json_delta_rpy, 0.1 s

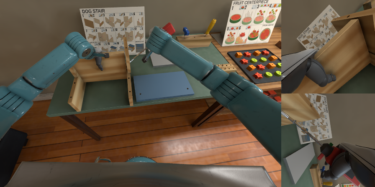R 672 -97 1031, 47 -49 -73, 87 37 31, 6, tips 9 17 125, 20 42 107, 5 34 97. L 607 221 935, 3 -1 -100, -99 -13 -3, 11, tips 15 -23 124, 21 -49 125, 4 -49 125. Base. Camera 132 1 1367, 56 1 -83, 2 -100 0

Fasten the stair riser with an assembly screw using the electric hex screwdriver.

{"right": {"position": {"x": -2.0, "y": -3.1, "z": -9.0}, "rotation": {"roll": 1.9, "pitch": 2.8, "yaw": -1.4}, "grip": 0.00}, "left": {"grip": 0.00}}
